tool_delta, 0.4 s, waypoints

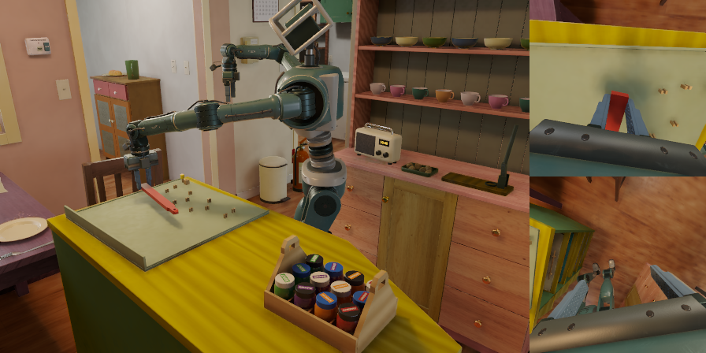R -164 323 1969, 0 100 0, 12 0 99, 110. L -453 555 1439, 0 100 0, 82 0 58, 27. Base. Camera 624, 0 34 94, 100 1 0

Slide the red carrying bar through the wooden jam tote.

R500500500 L500500381500500500489 B500500500
